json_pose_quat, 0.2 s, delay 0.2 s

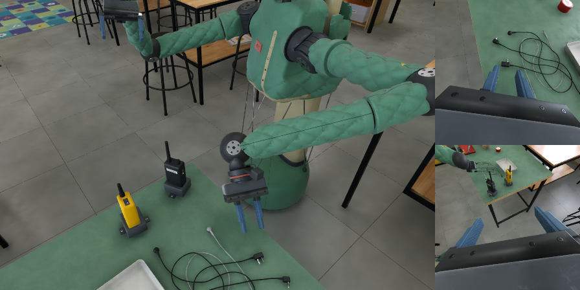R 789 55 361, 26 76 -60, 97 -17 19, 110. L 687 728 72, 16 73 -67, 97 -24 -2, 35. Camera 968 1066 741, -35 -66 -67, -88 47 -1
{"right": {"position": [0.789, 0.055, 0.361], "rotation": [0.215, -0.658, -0.606, -0.393], "gripper": 0.110}, "left": {"position": [0.687, 0.728, 0.072], "rotation": [0.259, -0.721, -0.560, -0.315], "gripper": 0.035}}

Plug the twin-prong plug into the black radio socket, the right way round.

{"right": {"position": [0.789, 0.054, 0.362], "rotation": [0.215, -0.657, -0.606, -0.394]}, "left": {"position": [0.690, 0.739, 0.054], "rotation": [0.266, -0.697, -0.588, -0.313]}}
